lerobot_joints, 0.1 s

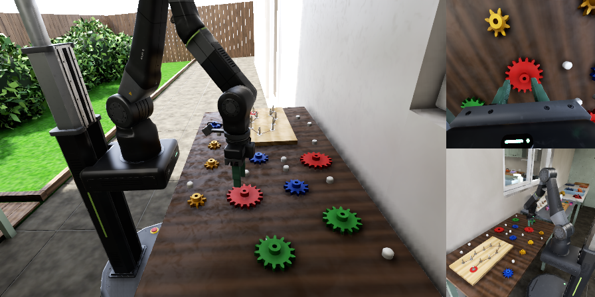R joints 21 39 102 -1 39 -6, 429 -214 79, -1 -1 -100, 25 97 -1, 44. Torso joints 462. Base. Camera 441 -816 490, -8 89 -46, 100 4 -8
{"j1.pos": 21.1, "j2.pos": 39.1, "j3.pos": 101.8, "j4.pos": -0.8, "j5.pos": 39.4, "j6.pos": -6.1, "grip.pos": 40, "t1.pos": 462.1, "forward.pos": 0.0, "left.pos": 0.0, "turn_left.pos": 0.0}

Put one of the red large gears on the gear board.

{"j1.pos": 19.4, "j2.pos": 42.3, "j3.pos": 100.9, "j4.pos": -0.4, "j5.pos": 36.7, "j6.pos": -3.7, "grip.pos": 40, "t1.pos": 462.1, "forward.pos": -0.1, "left.pos": 0.1, "turn_left.pos": 0.0}
